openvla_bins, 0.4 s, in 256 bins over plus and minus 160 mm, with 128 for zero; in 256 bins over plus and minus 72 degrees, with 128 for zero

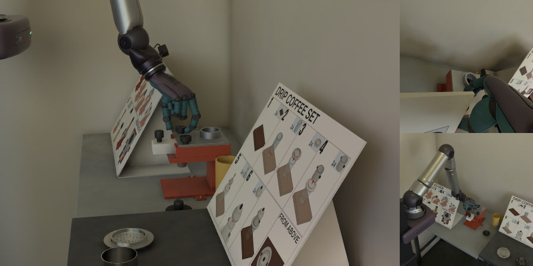R -48 -17 1509, 1 96 28, 91 10 -40, 38, tips 15 17 125, 24 70 125, 6 71 125, -10 41 64, -22 40 58. Base. Camera 509, -1 -96 -28

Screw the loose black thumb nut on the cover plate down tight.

129 128 129 128 128 128 82 131 137 128 128 128 128 128 128 128 128 128 129 129 127 129 128 128 128
